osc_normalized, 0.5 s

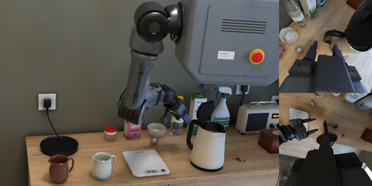R 505 -100 1165, 12 8 -99, 57 -82 0, 0. L 498 -25 998, 39 -56 -73, -82 -58 0, 52. Camera -1203 460 1761, 93 -15 -35, -12 -99 8

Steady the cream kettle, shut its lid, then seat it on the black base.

[0.023, 0.019, -0.197, 0.000, 0.000, 0.014, 1.00, 0.158, -0.237, -0.295, -0.010, -0.011, -0.001, -0.12]
